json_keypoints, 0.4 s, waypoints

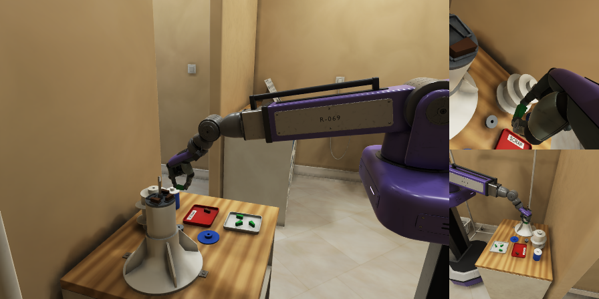R 671 -29 196, -1 -11 -99, 100 0 0, 4, tips 15 31 121, 15 66 123, 7 33 70, -8 28 64, -17 31 57. Camera 304 723 584, 27 -91 -30, -96 -29 2
{"arm": {"points": [671.3, -15.7, 315.0, 658.6, -28.5, 195.8, 682.8, -28.6, 195.7], "thumb": [15.1, 30.5, 121.5], "index": [15.3, 66.5, 122.6], "middle": [6.8, 32.9, 70.3], "ring": [-7.7, 28.2, 64.4], "little": [-16.7, 31.1, 56.5]}}

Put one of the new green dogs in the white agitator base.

{"arm": {"points": [688.5, 40.7, 369.8, 684.9, 26.2, 250.3, 702.7, 35.2, 250.3], "thumb": [15.9, 43.9, 117.0], "index": [17.3, 52.7, 119.5], "middle": [6.7, 32.2, 70.8], "ring": [-7.9, 28.3, 62.7], "little": [-16.2, 31.1, 57.3]}}
